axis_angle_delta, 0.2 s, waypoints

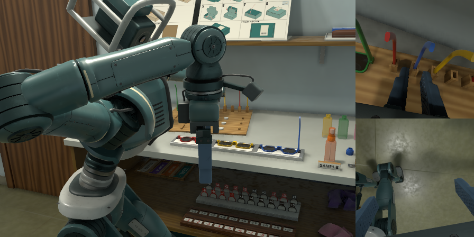R 252 -387 1087, 0 0 -100, -2 -100 0, 110. L 329 785 882, 16 73 -66, 98 -22 0, 18. Base. Camera 243 -984 1365, -6 95 -31, 100 5 -5

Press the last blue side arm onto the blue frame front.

right position: 0.1 0.1 0.0; rotation: -0.11 0.20 0.97 0.3
left position: 0.9 2.9 -1.9
base: 0.0 0.0 0.0
